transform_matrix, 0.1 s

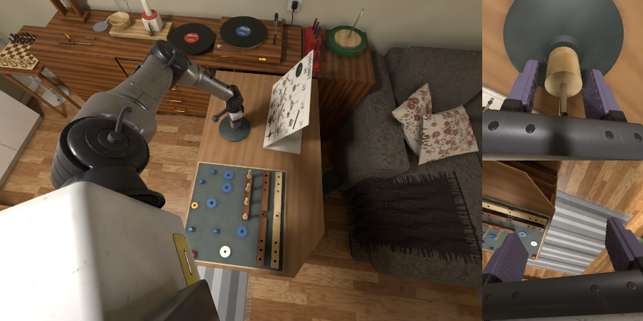R 546 -252 513, 0 0 -100, 0 -100 0, 94. L 381 579 77, 0 0 -100, 1 100 0, 55. Base. Head 66 68. Camera 183 52 907, 16 35 -93, 91 -41 0
right matrix: 1.000 0.000 0.001 0.546 0.000 -1.000 -0.001 -0.252 0.001 0.001 -1.000 0.513; gripper: 0.094
left matrix: -1.000 0.009 -0.003 0.381 0.009 1.000 -0.003 0.579 0.003 -0.003 -1.000 0.077; gripper: 0.055
base: 0.000 0.000 0.000
head: 1.150 1.181

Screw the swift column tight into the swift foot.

right matrix: 1.000 0.000 0.001 0.546 0.000 -1.000 0.000 -0.251 0.001 0.000 -1.000 0.513
left matrix: -1.000 0.018 -0.001 0.381 0.018 1.000 0.003 0.579 0.001 0.003 -1.000 0.073; gripper: 0.015
head: 1.149 1.181
